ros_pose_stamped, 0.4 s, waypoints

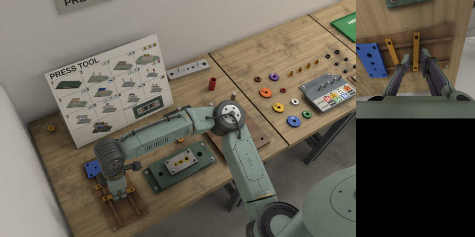R 653 230 911, 0 0 -100, -95 31 0, 26. Base. Camera 250 397 1931, 40 -41 -82, -65 -76 6
pose: {position: {x: 0.6526, y: 0.2305, z: 0.9110}, orientation: {x: 0.588, y: -0.809, z: 0.001, w: 0.001}}
gripper: {position: 0.0260}
base: {forward: 0.0000, left: 0.0000, turn_left: 0.000}

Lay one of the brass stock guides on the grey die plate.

pose: {position: {x: 0.6516, y: 0.2292, z: 0.8898}, orientation: {x: 0.584, y: -0.812, z: 0.001, w: 0.001}}
